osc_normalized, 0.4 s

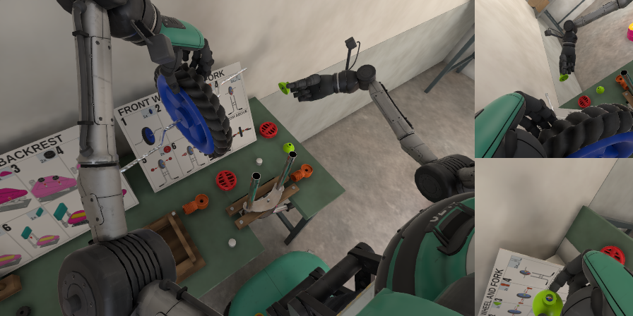R 567 -216 259, 33 94 -3, 64 -25 -73, 19, tips 16 22 124, 15 67 125, 7 44 63, -10 43 56, -22 42 51. L 526 122 464, 8 -2 -100, -14 99 -3, 44, tips 15 -17 125, 21 -76 126, 4 -76 126, -12 -76 122, -28 -71 109. Base. Camera 161 280 804, 42 -34 -84, -56 -83 5

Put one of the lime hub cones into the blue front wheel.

[0.002, 0.339, 0.389, 0.356, 0.237, 0.029, 0.90, -0.006, -0.022, 0.004, 0.001, 0.028, 0.006, 0.000, 0.002, -0.006, 0.000, 0.000, 0.000, 0.000, 0.000, 0.000, 0.000, 0.000, 0.000, 0.000, 0.000, 0.000, 0.39, 0.000, 0.000, 0.000, 0.000, 0.000, 0.000, 0.000, 0.000, 0.000, 0.000, 0.000, 0.000, 0.000, 0.000, 0.000, 0.000, 0.000, 0.000]
